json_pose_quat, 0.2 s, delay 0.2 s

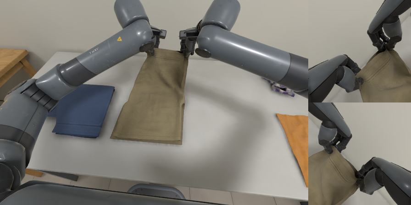R 630 -73 993, 11 3 -99, 96 24 12, 0, tips 17 44 121, 25 59 124, 6 57 124, -13 52 121. L 631 63 992, 11 -1 -99, -97 24 -11, 0, tips 16 -43 121, 24 -56 125, 6 -57 124, -13 -50 121. Base. Head 6 53. Camera 124 7 1312, 60 6 -80, 10 -100 0
{"right": {"position": [0.630, -0.073, 0.993], "rotation": [0.035, 0.615, 0.786, 0.047], "gripper": 0.000, "thumb": [0.017, 0.044, 0.121], "index": [0.025, 0.059, 0.124], "middle": [0.006, 0.057, 0.124], "ring": [-0.013, 0.052, 0.121]}, "left": {"position": [0.631, 0.063, 0.992], "rotation": [0.040, -0.617, 0.785, -0.040], "gripper": 0.000, "thumb": [0.016, -0.043, 0.121], "index": [0.024, -0.056, 0.125], "middle": [0.006, -0.057, 0.124], "ring": [-0.013, -0.050, 0.121]}, "base": [0.000, 0.000, 0.000], "head": [0.100, 0.921]}

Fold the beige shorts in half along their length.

{"right": {"position": [0.620, -0.073, 1.000], "rotation": [0.043, 0.615, 0.785, 0.056], "thumb": [0.020, 0.063, 0.112], "index": [0.024, 0.042, 0.118], "middle": [0.006, 0.050, 0.121]}, "left": {"position": [0.621, 0.064, 0.999], "rotation": [0.046, -0.616, 0.785, -0.048], "thumb": [0.020, -0.062, 0.112], "index": [0.023, -0.040, 0.117], "middle": [0.006, -0.049, 0.120]}}
